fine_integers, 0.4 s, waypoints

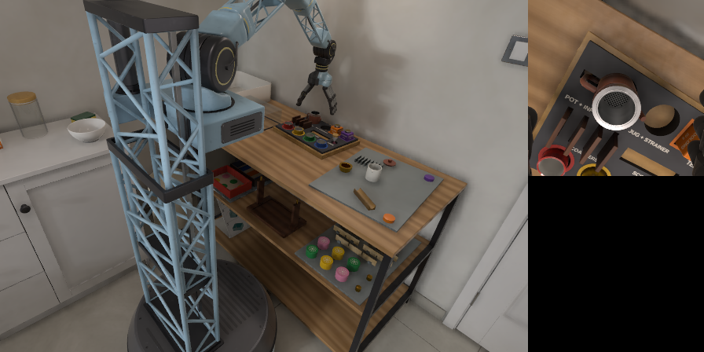R 870 227 901, 0 0 -100, 41 -91 0, 152, tips 0 -92 176, 30 90 178, 0 91 178, -30 90 178. Base. Camera -413 -721 1499, 59 59 -55, 73 -68 5
87034,22710,90099,30686,6569,-51,15230,0,-9179,17612,3034,9024,17803,0,9059,17807,-3034,9047,17814,0,0,0

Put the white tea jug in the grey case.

84514,16912,92549,30689,6569,-48,13027,0,-7769,17644,3034,7480,17841,0,7390,17847,-3034,7470,17847,3,0,-1
